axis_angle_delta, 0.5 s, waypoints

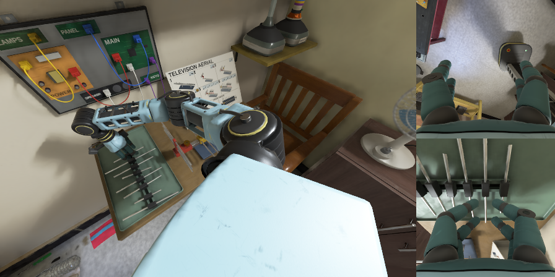R 540 -252 867, -11 -18 -98, 86 -51 0, 21, tips 19 -19 131, 19 18 131, -19 18 131, -19 -18 131. L 304 440 1112, 0 0 -100, 0 -100 0, 112, tips 19 66 131, 19 -66 131, -19 -66 131, -19 66 131. Base. Head -66 52. Camera 84 -68 1415, 25 -56 -79, -91 -41 0

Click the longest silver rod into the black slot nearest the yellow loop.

right position: 0.1 0.1 -4.6; rotation: 0.61 0.19 -0.77 0.5; gripper: 2.1; thumb: 0.0 0.0 0.0; index: 0.0 0.0 0.0; middle: 0.0 0.1 0.0; ring: 0.0 -0.1 0.0
left position: 0.0 0.0 0.0; rotation: 0.55 -0.84 0.01 0.1
base: 0.0 0.0 0.0
